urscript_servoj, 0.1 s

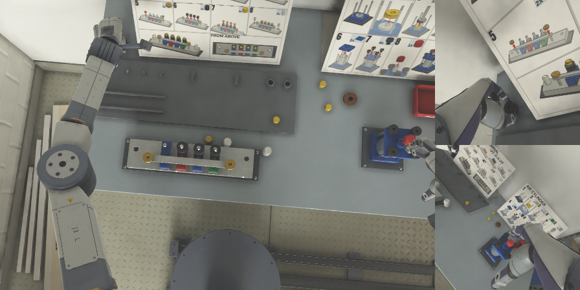R joints 87 95 -89 126 79 -53 17, 439 -373 233, 0 0 -100, 95 30 0, 96, tips 15 -12 123, 21 106 124, 4 106 125, -13 107 122, -28 104 102. L joints 70 29 -94 32 68 -30 36, 774 395 26, 8 2 -100, -96 -26 -8, 13, tips 15 -26 124, 15 -64 126, 6 -44 69, -9 -40 61, -21 -40 55. Torso joints 736. Camera 325 86 1078, 16 0 -99, 9 -100 1
servoj([1.5183, 1.6613, -1.5472, 2.1992, 1.3819, -0.9209, 0.2917]) # right
rq_move(0) # right
set_thumb([0.015, -0.012, 0.123]) # right
set_index([0.021, 0.106, 0.124]) # right
set_middle([0.004, 0.106, 0.125]) # right
set_ring([-0.013, 0.107, 0.122]) # right
set_little([-0.028, 0.104, 0.102]) # right
servoj([1.2257, 0.5125, -1.6457, 0.5657, 1.1866, -0.5282, 0.6196]) # left
rq_move(221) # left
set_thumb([0.015, -0.026, 0.124]) # left
set_index([0.015, -0.064, 0.126]) # left
set_middle([0.006, -0.044, 0.069]) # left
set_ring([-0.009, -0.040, 0.061]) # left
set_little([-0.021, -0.040, 0.055]) # left
set_torso([0.736])

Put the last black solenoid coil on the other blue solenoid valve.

servoj([1.2433, 0.5332, -1.6596, 0.6067, 1.1736, -0.5428, 0.6485]) # left
rq_move(255) # left
set_thumb([0.016, -0.040, 0.121]) # left
set_index([0.017, -0.052, 0.122]) # left
set_middle([0.006, -0.044, 0.066]) # left
set_ring([-0.009, -0.040, 0.058]) # left
set_little([-0.021, -0.040, 0.054]) # left
